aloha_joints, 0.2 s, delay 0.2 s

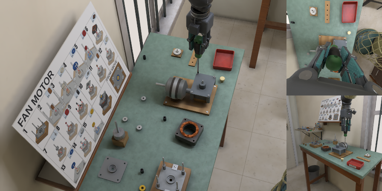R joints 109 46 70 113 -80 -79 -14, 682 -165 243, 0 1 -100, -98 21 0, 31. Torso joints 718. Camera 446 786 1278, 27 -53 -80, -93 -34 -9
[1.904, 0.806, 1.213, 1.969, -1.399, -1.373, -0.252, 0.27, 0.718]

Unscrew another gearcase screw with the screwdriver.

[1.873, 0.806, 1.246, 1.959, -1.404, -1.400, -1.086, 0.18, 0.718]
